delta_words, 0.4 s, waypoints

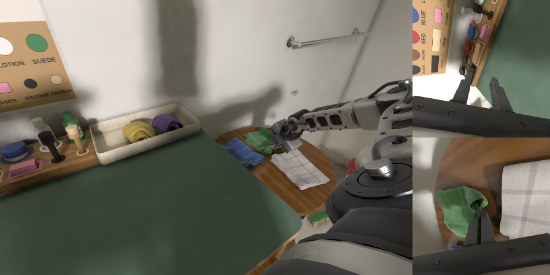R 282 488 643, -5 85 53, 43 49 -76, 3. L -364 162 124, -49 64 59, 41 77 -49, 34. Base. Head -45 35. Camera 1139, 0 57 82, 100 0 0

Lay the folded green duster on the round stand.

R up 3 tipaway 1 open 17 L right 0 ccw 1 B500500500
